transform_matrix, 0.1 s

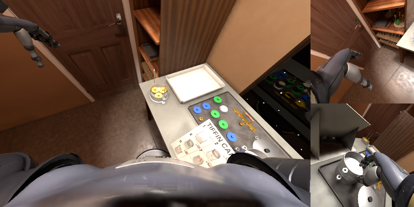R 83 -547 941, 19 27 -95, 62 71 32, 32, tips 15 23 125, 23 70 125, 6 71 125, -10 40 66, -21 39 60. L 479 401 1243, 0 0 -100, -100 0 0, 96, tips 15 12 123, 21 -106 124, 4 -106 125, -13 -107 122, -28 -104 102. Base. Camera 116 0 1484, 51 0 -86, 0 -100 0
right matrix: -0.758 0.625 0.185 0.083 0.651 0.711 0.266 -0.547 0.035 0.322 -0.946 0.941; gripper: 0.032; thumb: 0.015 0.023 0.125; index: 0.023 0.070 0.125; middle: 0.006 0.071 0.125; ring: -0.010 0.040 0.066; little: -0.021 0.039 0.060
left matrix: 0.001 -1.000 0.001 0.479 -1.000 -0.001 0.000 0.401 0.000 -0.001 -1.000 1.243; gripper: 0.096; thumb: 0.015 0.012 0.123; index: 0.021 -0.106 0.124; middle: 0.004 -0.106 0.125; ring: -0.013 -0.107 0.122; little: -0.028 -0.104 0.102
base: 0.000 0.000 0.000

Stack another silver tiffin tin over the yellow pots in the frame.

right matrix: -0.760 0.625 0.177 0.082 0.649 0.714 0.263 -0.548 0.039 0.315 -0.948 0.938; thumb: 0.015 0.024 0.125
left matrix: 0.001 -1.000 0.000 0.480 -1.000 -0.001 0.000 0.401 0.000 0.000 -1.000 1.242
